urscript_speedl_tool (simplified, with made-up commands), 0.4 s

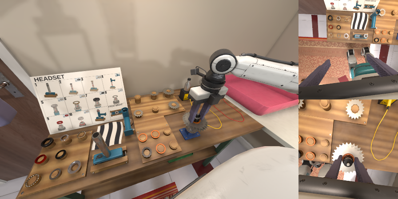R 217 363 304, 0 100 0, 96 0 29, 43. L -244 91 52, 0 100 0, 89 0 46, 128. Base. Camera 476, 0 64 77, 100 0 0

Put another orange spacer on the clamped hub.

right: speedl(in_tool([0.000, 0.000, 0.000, 0.00, 0.00, 0.00]), a=5)
right: rq_move(140)
left: speedl(in_tool([0.000, 0.000, 0.000, 0.00, 0.00, 0.00]), a=5)
left: rq_move(0)
set_base([0.000, 0.000, 0.000])
